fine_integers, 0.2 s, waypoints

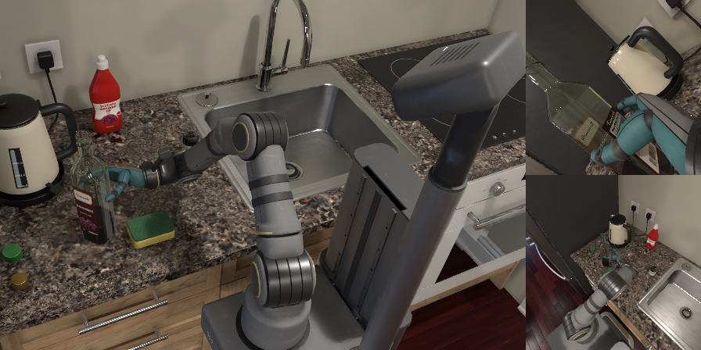R 302 -383 126, 83 56 5, 56 -82 -9, 63, tips 12 0 104, 18 76 105, 4 76 105. Camera 478 542 1056, -39 -62 -68, -89 45 10
30230,-38257,12590,-18187,-4716,-18708,6305,1158,37,10404,1803,7567,10531,378,7635,10522

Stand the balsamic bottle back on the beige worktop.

30223,-38273,12625,-18177,-4711,-18711,7992,1258,-963,10304,1803,8367,10531,378,8735,10522
